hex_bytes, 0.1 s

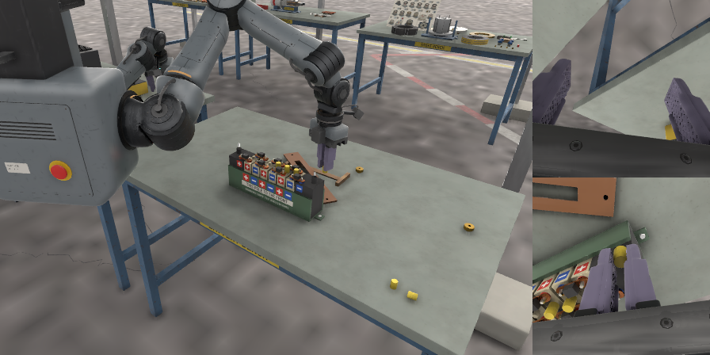R 164 511 913, 1 100 1, 59 0 -81, 13. L -383 476 1447, 1 93 36, -100 0 5, 94. Base. Camera 660, 0 52 85, 100 -1 0

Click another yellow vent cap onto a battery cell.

7556FB7BD802805848FF3800800800800800800000800800800
